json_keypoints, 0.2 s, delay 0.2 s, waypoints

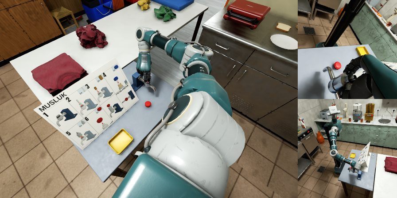R 382 -502 150, -1 -1 -100, -50 86 0, 34, tips 16 22 124, 23 71 125, 6 70 125, -10 43 56, -22 41 51. Base. Head -57 57. Camera 91 -66 727, 29 -45 -84, -84 -54 0
{"arm": {"points": [383.1, -501.0, 269.9, 395.4, -525.0, 150.0, 368.4, -478.7, 149.9], "thumb": [16.0, 21.8, 124.4], "index": [23.4, 71.0, 125.4], "middle": [6.3, 69.8, 125.2], "ring": [-9.9, 43.4, 55.6], "little": [-21.8, 41.4, 51.1]}, "base": [0.0, 0.0, 0.000], "head": [-0.999, 0.998]}

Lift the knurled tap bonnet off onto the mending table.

{"arm": {"points": [382.8, -501.0, 282.8, 391.1, -519.3, 162.9, 371.4, -485.3, 162.8], "thumb": [17.0, 39.3, 120.4], "index": [22.5, 62.5, 123.4], "middle": [6.1, 62.9, 123.2], "ring": [-10.0, 42.8, 55.7], "little": [-20.9, 40.1, 52.5]}, "head": [-0.999, 0.997]}
